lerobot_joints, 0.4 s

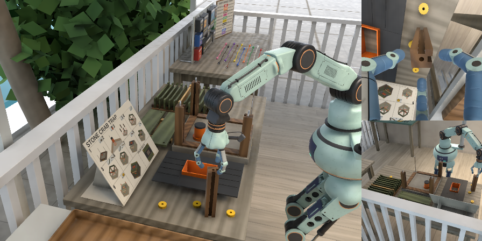R joints -45 52 57 -6 67 -28, 454 465 233, 0 0 -100, 25 97 0, 63, tips 0 -39 147, 34 20 146, -34 20 147. Torso joints 287. Base. Camera 308 1479 951, 23 -85 -47, -96 -27 3
{"j1.pos": -45.2, "j2.pos": 51.7, "j3.pos": 56.9, "j4.pos": -5.8, "j5.pos": 66.6, "j6.pos": -28.2, "grip.pos": 44, "thumb_x.pos": 0.0, "thumb_y.pos": -39.1, "thumb_z.pos": 146.6, "index_x.pos": 34.3, "index_y.pos": 19.7, "index_z.pos": 146.3, "middle_x.pos": -34.0, "middle_y.pos": 19.7, "middle_z.pos": 146.6, "t1.pos": 287.4, "forward.pos": 0.0, "left.pos": 0.0, "turn_left.pos": 0.0}

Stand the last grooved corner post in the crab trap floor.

{"j1.pos": -44.9, "j2.pos": 54.8, "j3.pos": 58.8, "j4.pos": -6.0, "j5.pos": 61.6, "j6.pos": -27.9, "grip.pos": 44, "thumb_x.pos": 0.0, "thumb_y.pos": -39.9, "thumb_z.pos": 146.6, "index_x.pos": 34.5, "index_y.pos": 19.9, "index_z.pos": 146.3, "middle_x.pos": -34.6, "middle_y.pos": 19.8, "middle_z.pos": 146.6, "t1.pos": 287.4, "forward.pos": 0.0, "left.pos": 0.0, "turn_left.pos": 0.0}
